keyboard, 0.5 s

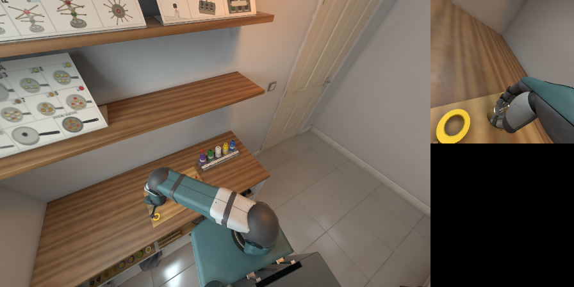R -420 1015 317, 0 100 0, -92 0 40, 24, tips 16 27 124, 21 67 125, 4 67 126. Base. Camera 1059, 0 76 65, 100 0 0

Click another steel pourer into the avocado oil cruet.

> d5 r36 w3 e1 x15 index 1 -1 -1
